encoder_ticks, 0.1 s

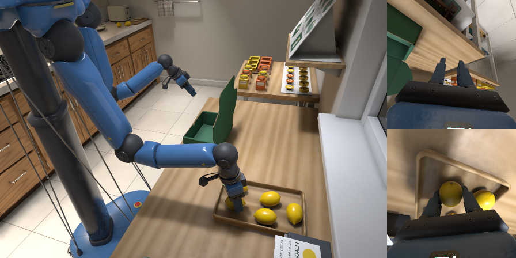R joints 26 14 86 5 -91 -27, 518 -412 30, 18 0 -98, -2 100 0, 50. L joints 8 -6 124 5 -84 -7, 503 259 141, 57 0 -82, 0 100 0, 30. Torso joints 707. Base. Camera 306 -951 728, 13 82 -56, 98 -19 -6
2347,2210,3029,2102,1010,1740,50,2143,1984,3458,2101,1095,1964,30,707,0,0,2048

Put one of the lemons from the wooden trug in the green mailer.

2348,2210,3030,2102,1008,1740,49,2143,1984,3458,2101,1095,1964,30,707,0,0,2048
